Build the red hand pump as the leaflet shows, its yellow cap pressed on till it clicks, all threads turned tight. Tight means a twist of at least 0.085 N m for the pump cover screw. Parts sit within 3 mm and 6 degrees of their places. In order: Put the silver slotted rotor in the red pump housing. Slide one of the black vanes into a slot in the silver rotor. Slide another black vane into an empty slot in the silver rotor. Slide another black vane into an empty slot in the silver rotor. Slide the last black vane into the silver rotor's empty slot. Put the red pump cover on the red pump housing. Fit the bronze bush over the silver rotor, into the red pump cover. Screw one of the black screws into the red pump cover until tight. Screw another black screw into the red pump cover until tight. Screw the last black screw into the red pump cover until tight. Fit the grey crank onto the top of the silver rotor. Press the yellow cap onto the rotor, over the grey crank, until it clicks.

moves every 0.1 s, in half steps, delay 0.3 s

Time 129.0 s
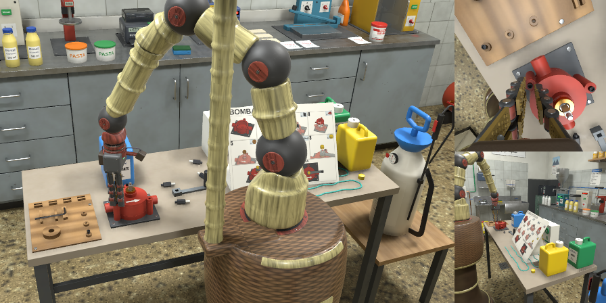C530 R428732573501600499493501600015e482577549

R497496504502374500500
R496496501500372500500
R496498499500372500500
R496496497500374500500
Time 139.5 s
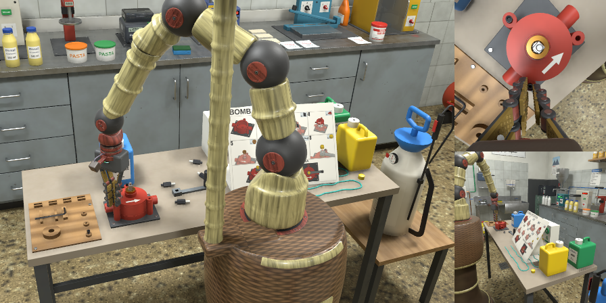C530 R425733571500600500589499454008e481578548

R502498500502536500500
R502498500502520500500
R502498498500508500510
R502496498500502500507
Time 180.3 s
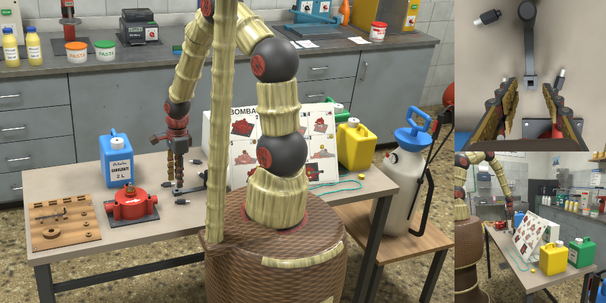C530 R470738614501600500541500409042e502578574

R502532498
R503524496500500500477
R502512498
R502504498
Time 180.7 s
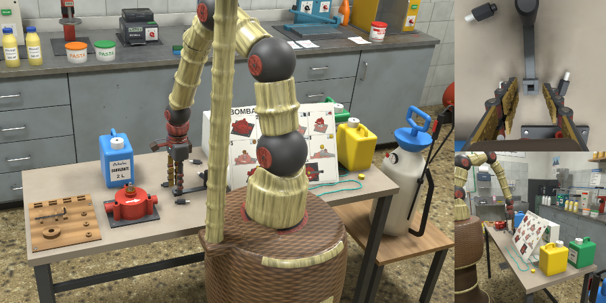C530 R470746614500600500541500409042e500582577

hold
hold
hold
hold
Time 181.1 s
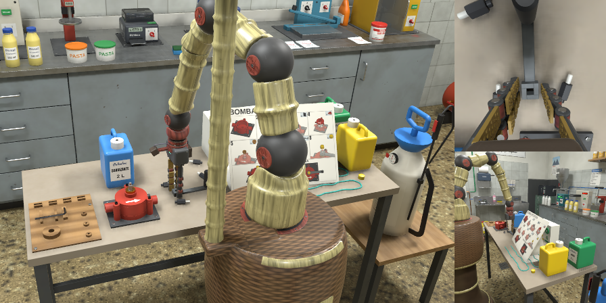C530 R470749614500600500541500409033e499585579

hold
R502482498
R498466498
R490448490
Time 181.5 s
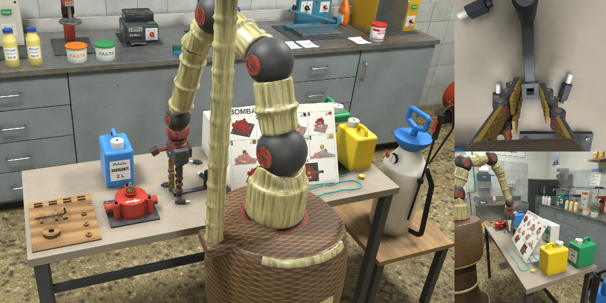C530 R470749614500600500541500409028e499585579

R479440475
R458432459
R440428445
R430428434
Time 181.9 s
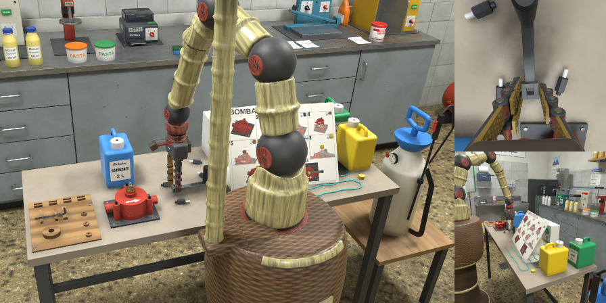C530 R469742613500600500541500409028e500581576

R426430432498502500500
R424432433
R427438436498502502500
R436448444498502502500
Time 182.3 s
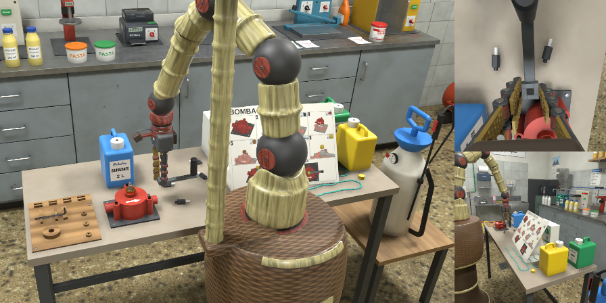C530 R457729602500600501541501409028e499573564

R446460454498504500500
R460472467498504500500
R471480480
R488490489500502502500
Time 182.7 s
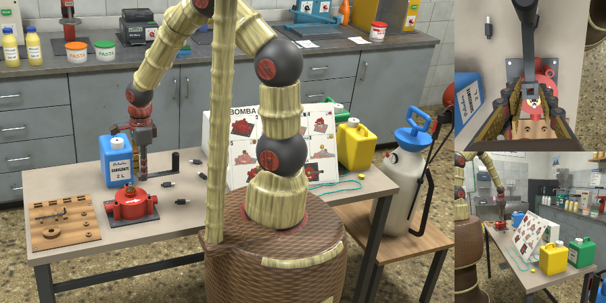C530 R443718590500600500539500408028e498567554

hold
hold
hold
hold
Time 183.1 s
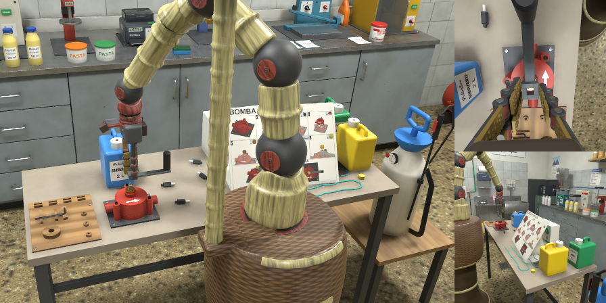C530 R437715586500600500538500407028e496567551

R496504497
R493514496500498500500
R491522494
R495524497500498500500
R498518498500498500500
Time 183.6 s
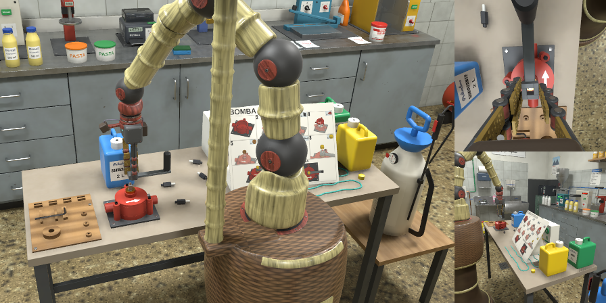C530 R437716586499600500537500407028e496567551

R502512498
R502508498
R502506498
hold
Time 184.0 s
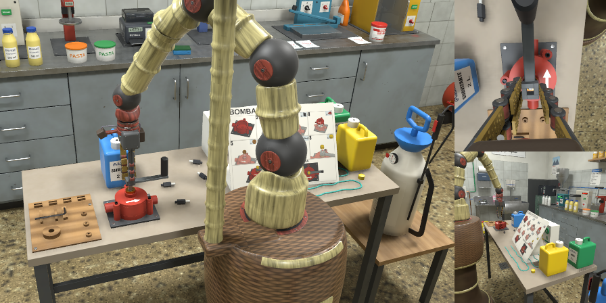C530 R435721586500600499539499408028e492570553

hold
hold
R504500499500500502500
R504506499499500504500
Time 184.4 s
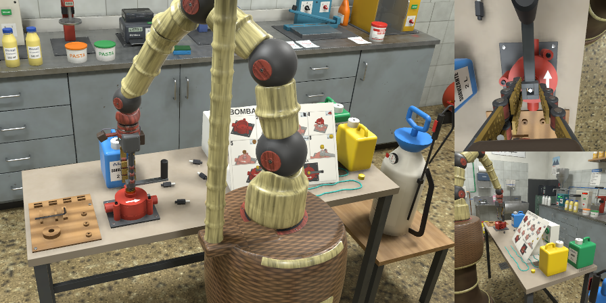C530 R435723586500600499539499408028e491571553

R504508499497500505500
R504508501497500505500
R504506501497500505500
R504506499499500504500
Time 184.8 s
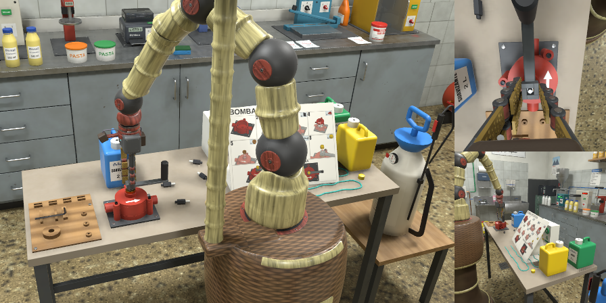C530 R435724586498600499539500408028e491571554

R504502499
hold
R504502499500502502500
R504502499500504502500
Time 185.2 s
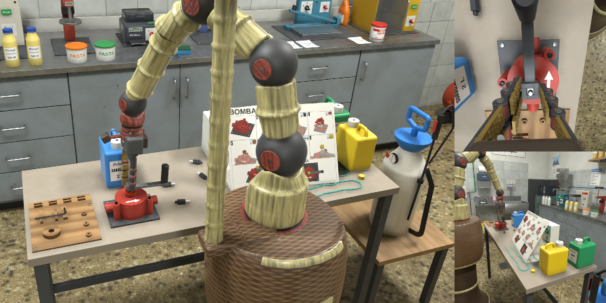C530 R435726586495600497539499408028e492572555

R504502499500508500500
R504502499500508500516
hold
R504500499
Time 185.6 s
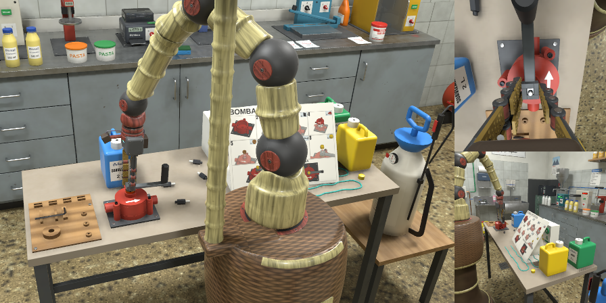C530 R435726586494600497538500408028e492572555

hold
hold
hold
hold
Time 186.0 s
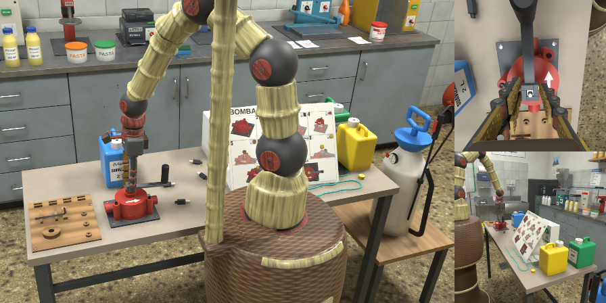C530 R436726586494600497536499407036e492572555

hold
hold
hold
R502494498498500498500
R502494498497498495475
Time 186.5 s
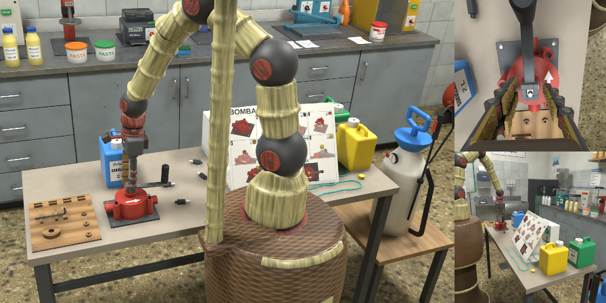C530 R436726586494600497536499407044e492572555

R500494500497498495500
hold
hold
hold
hold
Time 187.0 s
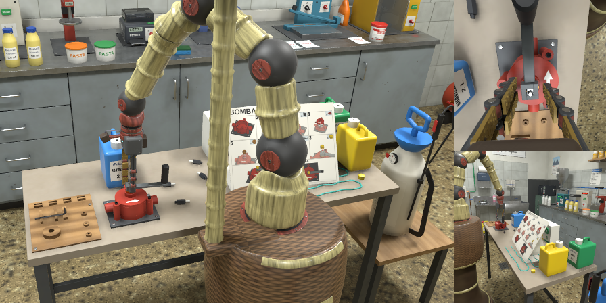C530 R435726586496600496536497407043e491572556

hold
hold
hold
hold
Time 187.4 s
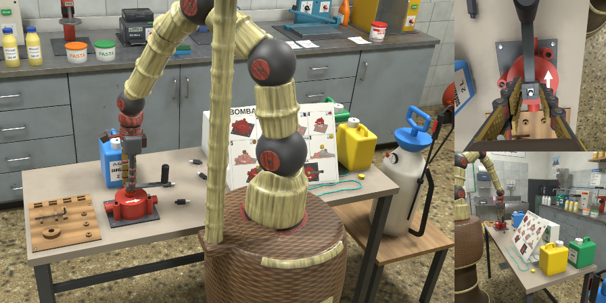C530 R435726586497600495536497407028e491572556

hold
hold
R502498498503500496500
R502498498505500495500
R500498498507500495500
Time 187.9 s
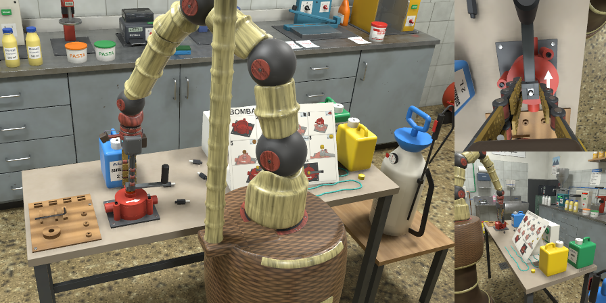C530 R435726586497600495536497407028e491572556

R500498498507500497500
R502498498505500497500
R502500498500500498516
R502498498
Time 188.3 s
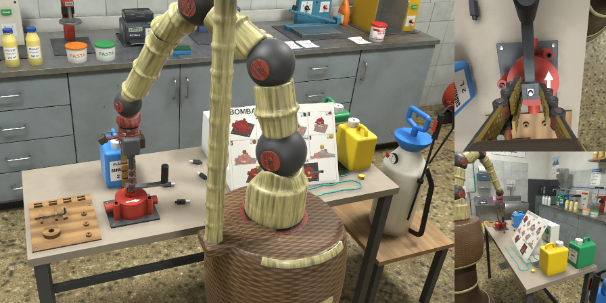C530 R435726586499600499536499407028e490573555

R502496498
R502494498
hold
hold
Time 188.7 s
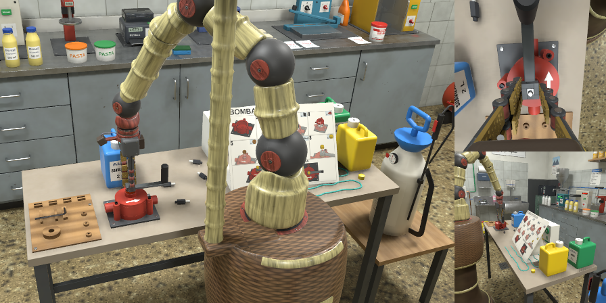C530 R435727586500600499536499407029e489573554

hold
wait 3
R502480498
R502462498502500500488
R506442501
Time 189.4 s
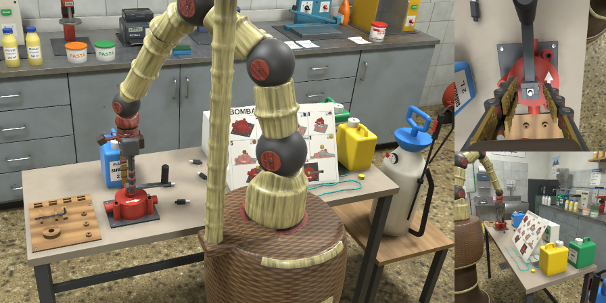C530 R435726586501600499536499407044e489573554

R516436501500498500500
R531438508500494500500
R552448515500490500500
R583460525500484500500
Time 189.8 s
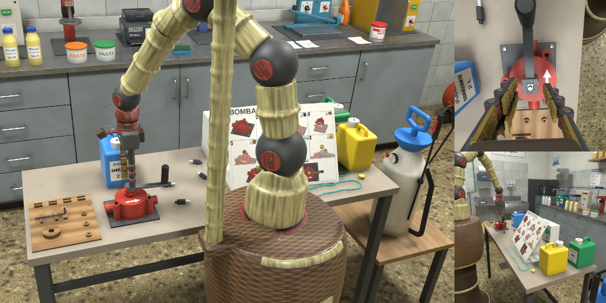C530 R436719586500600500536500407044e492569552

R606466532502480500500
R625474538502476498500
R631480539502474498500
R635492540502472498500
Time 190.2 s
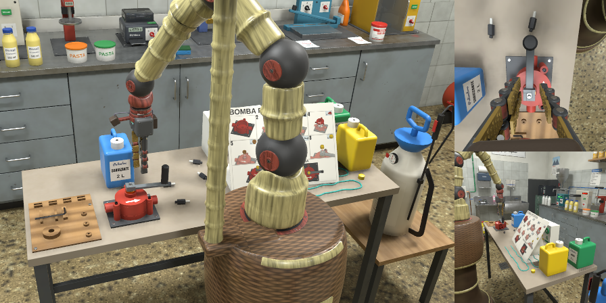C530 R447709590499600500544500410032e503562550

R635502540502472498500
R635512540504472499500
R633516540505470497500
R635520538505468497500
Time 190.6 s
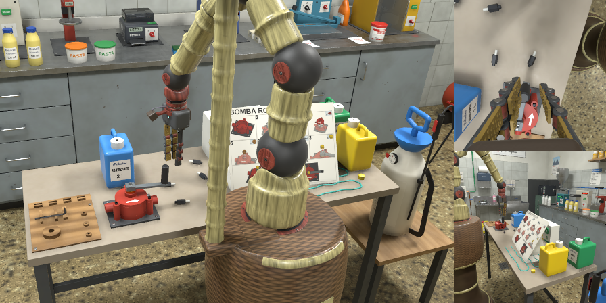C530 R470707597499600501557502418032e518557548

R635520540505468497500
R635520540505470497500
R635520540503470496500
R635520540503468496500
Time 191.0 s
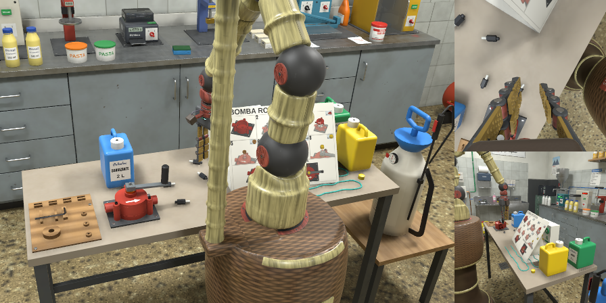C530 R499710606497600503575504434032e528556549

R635520540505468497500
R635520540505470495500
R637520538505470495500
R635520540505468495500
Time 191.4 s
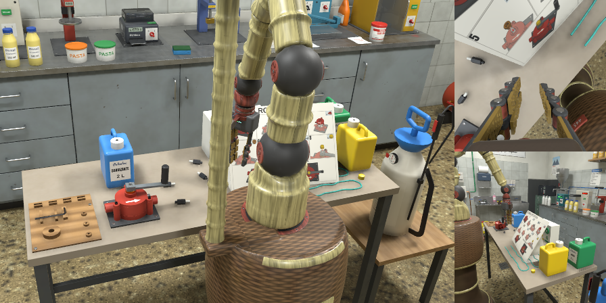C530 R525715614497600504587505451032e537558554

R635522538505468497500
R635522540503468495500
R635520538503470495500
R633520540503470495500
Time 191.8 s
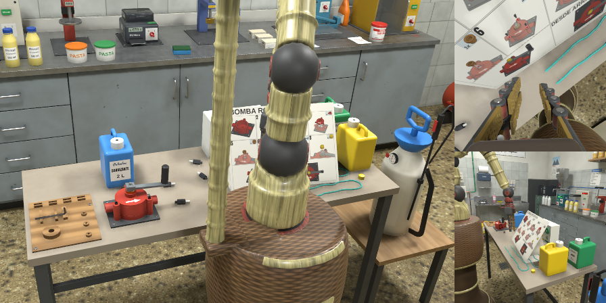C530 R551719622496600506596506471032e547561561

R633520538505470495500
R633522538505468495500
R633520538505468495500
R631520537503468495500
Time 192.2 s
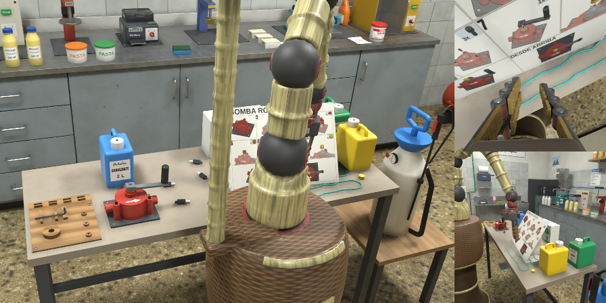C530 R577723630496600507600505492032e560566569

R631520539503470495500
R631520539505470495500
R631522539505472495500
R626524542505474495500
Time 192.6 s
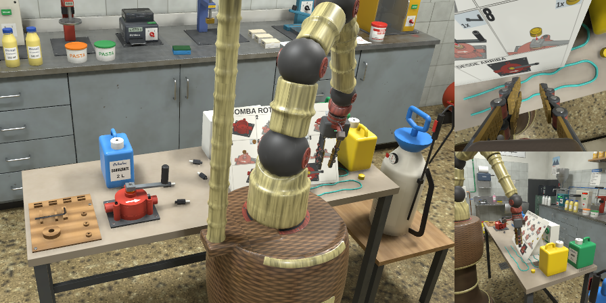C530 R603728638495600509599504514032e574574576

R617526549503478496500
R596526548503486496500
R576526546503492496500
R550520535
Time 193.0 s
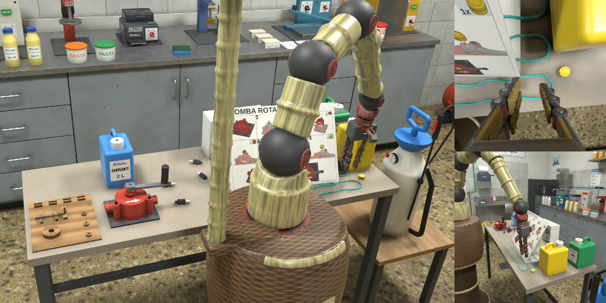C530 R629733647495599510595502532032e589584582

R532512523
R514502509
hold
hold
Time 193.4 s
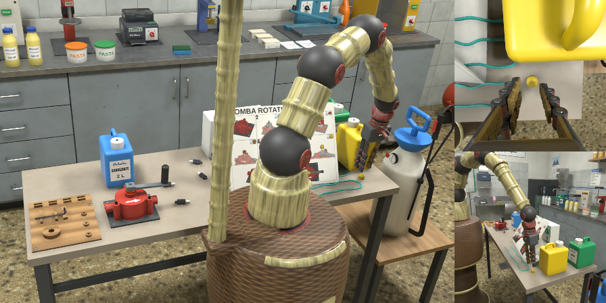C530 R643738655495599511593501538032e598595588

hold
hold
hold
R498498498
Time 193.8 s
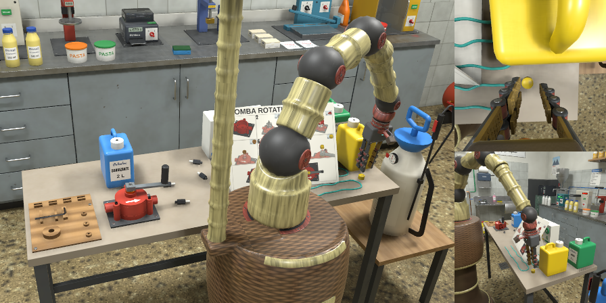C530 R644738656495599511593500537032e599597589

R496496497
R495496497
hold
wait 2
R496510497
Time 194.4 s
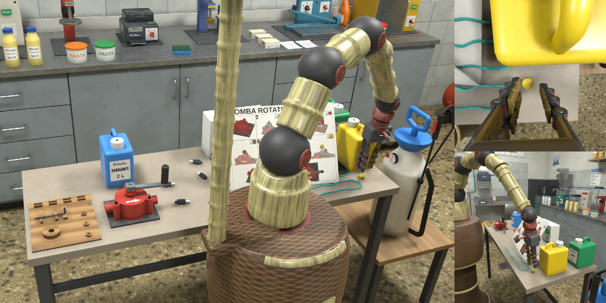C530 R644738656495599511593500537032e599597589

R495524497496500499500
R493536496
R496534499496500497500
R495532497
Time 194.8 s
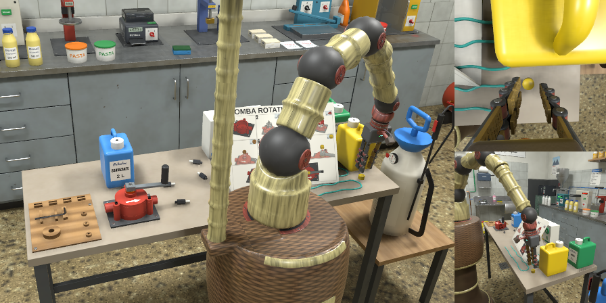C530 R643740656495599511593500537032e599597589

R496524499500500498482
R498514498
R498504498
hold
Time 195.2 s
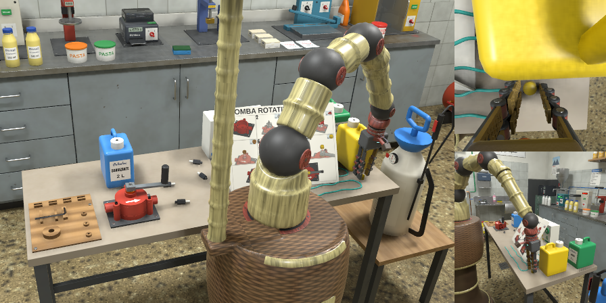C530 R643747656496600508593500537032e600602592

hold
hold
hold
hold
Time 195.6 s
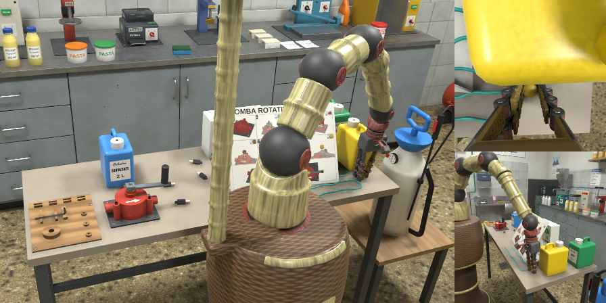C530 R642749656497600509593500537023e600604593

hold
R497480493500502500500
R493464486500504502500
R481448474500506502500
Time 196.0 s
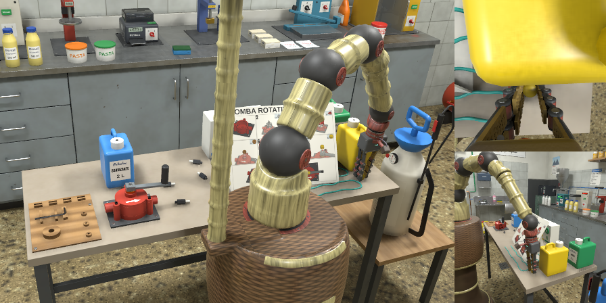C530 R642749656497600509593500537022e600604593

R462446457498504502500
R433448447498496500500
R405454444498484500500
R382462447498474500500
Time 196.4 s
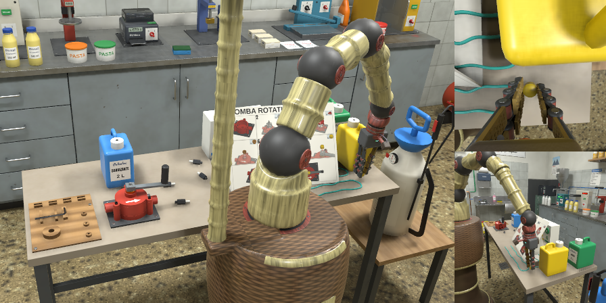C530 R640742653496600509594501535022e599599590

R373466453498470500500
R368470456496470501500
R368472458498470502500
R368472458498470502500
